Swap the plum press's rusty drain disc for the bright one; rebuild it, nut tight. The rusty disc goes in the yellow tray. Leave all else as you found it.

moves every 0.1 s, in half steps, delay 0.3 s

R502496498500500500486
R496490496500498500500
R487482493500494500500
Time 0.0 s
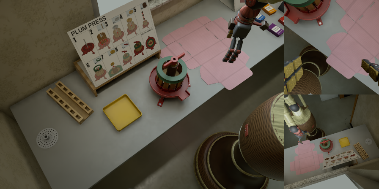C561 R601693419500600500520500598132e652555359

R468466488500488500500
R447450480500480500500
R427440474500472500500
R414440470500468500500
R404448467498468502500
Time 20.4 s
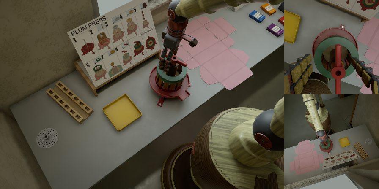C561 R536698406500600500550500587090e583559344

R506496495
hold
R502496498502500498474
hold
R502496496500500500500
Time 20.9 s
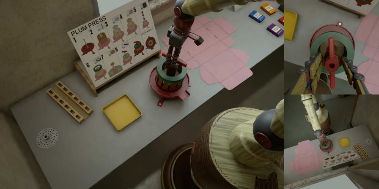C561 R540697407499600500550501586046e585558343

hold
hold
hold
hold
hold
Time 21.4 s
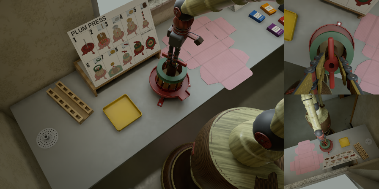C561 R540697407500600500550500586030e585558343

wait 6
R500494496
R500488496
R500478496
R500468496
R500466496
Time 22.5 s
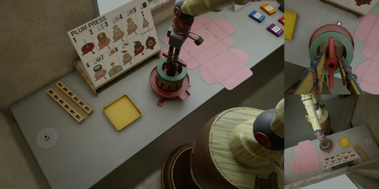C561 R540697407500600500550500586030e585558343

R502472498
R502480500
R502488500
hold
hold
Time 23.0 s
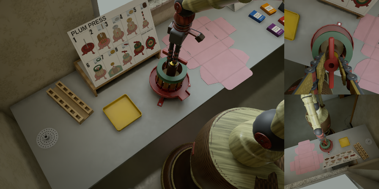C561 R540692407500600500550500586030e587556340

hold
R496494486500496500500
R491494471500492500500
R481496444500484500500
R475496420500476502500
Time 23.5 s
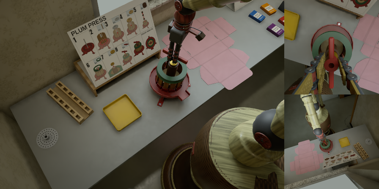C561 R540691406500600500550500587030e587556340

R467494403500470502500
R464496397500468502500
R464512399498464500500
R467532405498460500500
R473560425498460500500e462510506
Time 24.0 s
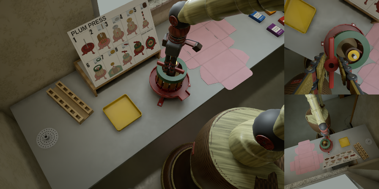C561 R532691386500600501530499595030e589554329

R481584444498462502500e446520524
R490600463496464502500e434532538
R495604474498466502500e428544542
R498604482498466502500
R498606486500466502500
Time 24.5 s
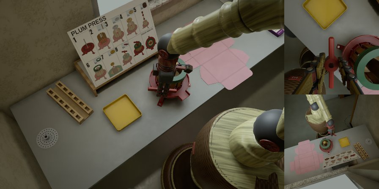C561 R525708368500600500496500600030e578557331

R501608492500466502500
R501606494500466502500
R501598494500468502500
R502586496500472500500
R504566496500482500500
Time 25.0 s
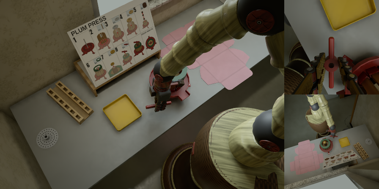C561 R524737365500600499466500594030e559572342

R504546498502490502515
R504530498
R502520500
R502510500
hold
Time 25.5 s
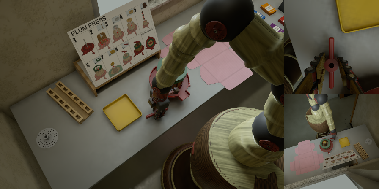C561 R524754365500600500453500588030e549584349

hold
hold
R502498498
hold
hold
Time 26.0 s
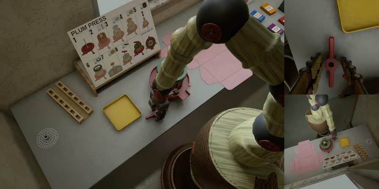C561 R524755365499600500453500588045e548586349

hold
R502484500
R502466500
R500436500500502500500
R502414500500504500500
R502394504500510500500
R505388506500520500500
R503384510500528498500
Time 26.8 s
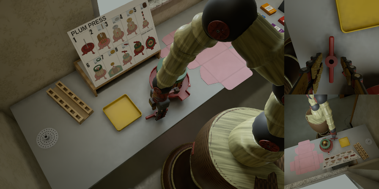C561 R524747365499600500453499588045e555577345

R503384512498536498500
R506384515498538498500
R508384519500540498500
R512388531500540498500
R517396544500540498500
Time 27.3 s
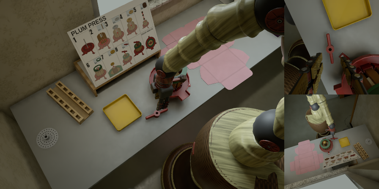C561 R525721366499600500471499596045e571563335

R525414564498540500500
R531434581500542500500
R537460598500542498500
R542484604500540498500
R542496602500538498500
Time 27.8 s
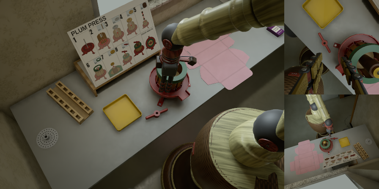C561 R529693378498600500509500600045e589553327

R539498592502534498500
R528498567502524498500
R519498542502516498500
R510498517
hold
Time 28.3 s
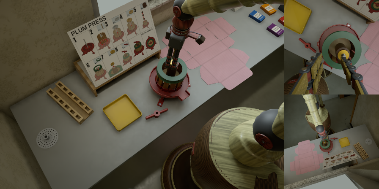C561 R539689403499600499541501591045e588555338

hold
R502504500502500500500
R502514502
R502528502
R504538500502500502477
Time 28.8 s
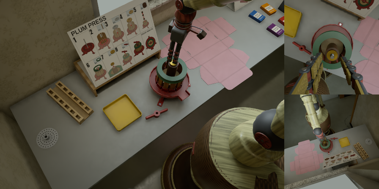C561 R540690407500600500545500589045e587556340

R504538496
R504528496
R502520496500500500500
R502516498
hold
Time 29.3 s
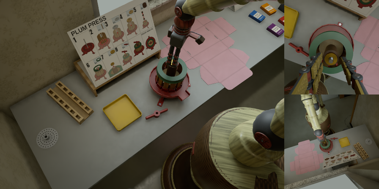C561 R541698407500600501545499589045e585558343

R502500498
R502496498
hold
hold
hold
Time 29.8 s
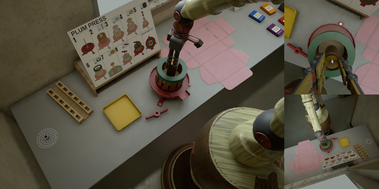C561 R541702407500600501545500589031e583559345

hold
R502494498
R502486498
R502476498
R502462498
R502452498
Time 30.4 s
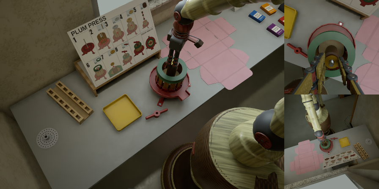C561 R541701407500600501545500589030e584559345

R502454498
R502466498
R502482498
hold
hold
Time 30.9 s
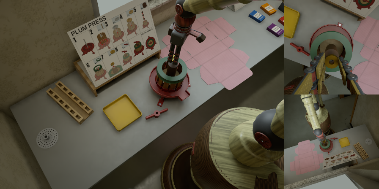C561 R541692407500600501545499589030e587556340

R502496498
R502496496
R494496487
R485496472
R470496449
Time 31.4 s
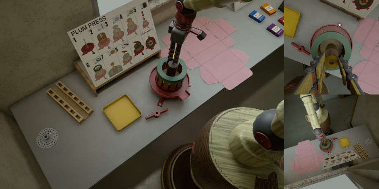C561 R541691407500600501545500589030e587556340

R458498428
R448504413
R443510408
R443520408
R445532410
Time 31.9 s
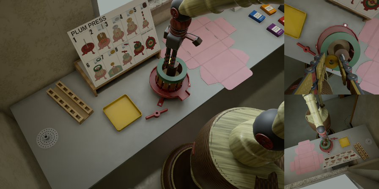C561 R533691396500600501545499589030e586555334

R446544412
R448554415
R450558419
R453562423
R456570429
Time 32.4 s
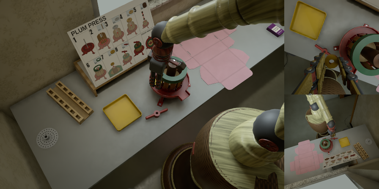C561 R518700373500600501545498589030e577557330

R460578434
R465588444
R472594453
R480602464
R485602474
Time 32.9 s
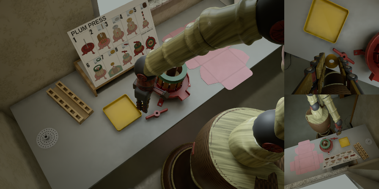C561 R507716355500600501545499589030e564563329

R490598479
R490588481
R495568489
R497546494500498500515
R500530500
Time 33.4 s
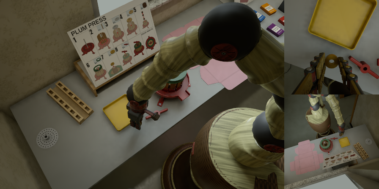C561 R500745345500600500545499589030e541582332

R502522500
R502512502
hold
hold
hold
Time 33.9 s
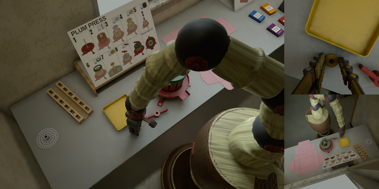C561 R499755344501600501544499590037e536588333

hold
hold
R504498502
R504498504
hold
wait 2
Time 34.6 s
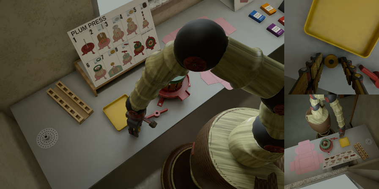C561 R500756344500600500544499590046e535589333

R502486500
R502470500
R500444500
R502422502500500500486
R505404507
R512396515
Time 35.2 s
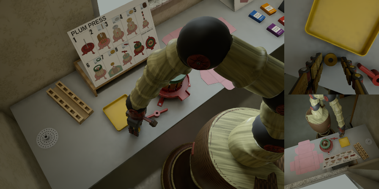C561 R500752344500600501544499590046e537587333

R515394524
R520396532
R522400536
R527402539
R530406547
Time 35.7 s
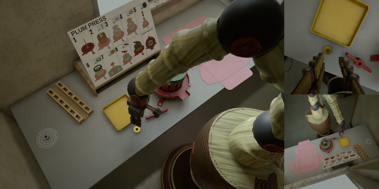C561 R502725349500600501544500590032e557568329

R536412554
R544424563
R546434571500502500500
R551444579
R556452582
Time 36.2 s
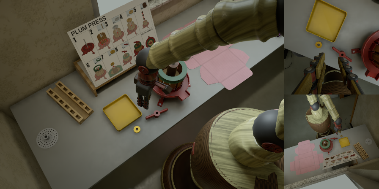C561 R510704359500600500544500590032e572559327

R560462584
R562470583
R559478578
R554486568
R542492552
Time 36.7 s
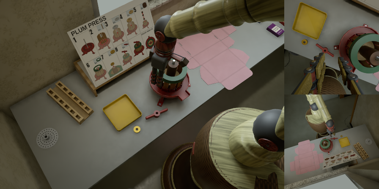C561 R525691382499600500545501589032e586554329

R528496531
R514498513
hold
R502496500
hold
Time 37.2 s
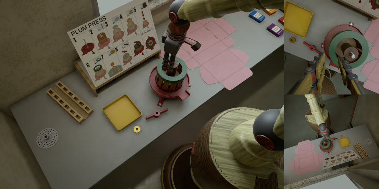C561 R534690394499600500545500589032e588554333

R504496498500500500500
hold
R502502496
R499512494
R499530494
R500548496
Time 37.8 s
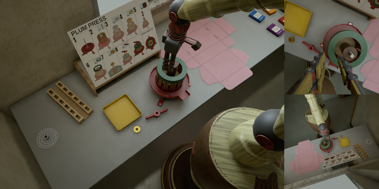C561 R534689394500600500545500589032e588554333

R502562498498500500500
R502566498
R502560498500500500500
R502546498
R504532498502500500483
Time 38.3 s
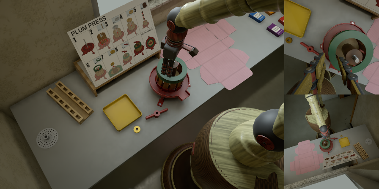C561 R534701393500600499545501589032e582559340

R504524498
R502514498
R502506498
hold
hold
